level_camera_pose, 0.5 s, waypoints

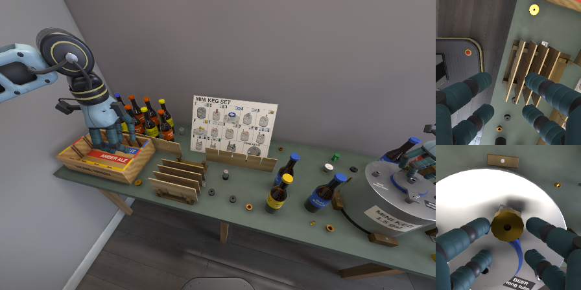R 648 417 297, 0 100 0, 99 0 -14, 33, tips 19 -25 131, 19 25 131, -19 25 131, -19 -25 131. L -264 297 304, 0 100 0, 0 0 100, 30, tips 18 23 131, 19 -23 131, -19 -23 131, -19 23 131. Base. Head 0 45. Camera 1369, 0 71 71, 100 0 0
R662604324500600500599500486033t500500500i500500500m500500500r500500500 L434574326500600500500500600030t500500500i500500500m500500500r500500500 B500500500 E500500

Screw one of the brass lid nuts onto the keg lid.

R666604326501600500564500577035i500501500m500501500r500499500 L434574326500600500500500600031r500501500
